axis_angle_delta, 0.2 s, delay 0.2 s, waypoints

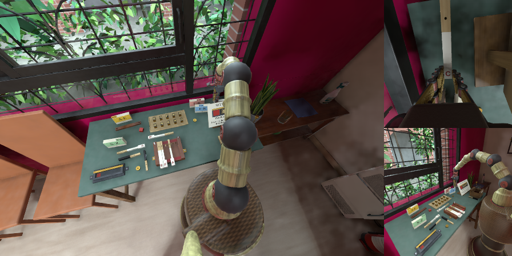R 654 -410 76, 1 0 -100, -95 31 -1, 21. Base. Camera 42 151 906, 47 -26 -84, -48 -88 0

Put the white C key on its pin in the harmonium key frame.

position: -1.7 4.9 10.6; rotation: 0.01 0.02 1.00 14.7; gripper: 1.2
base: 0.0 -0.1 0.0
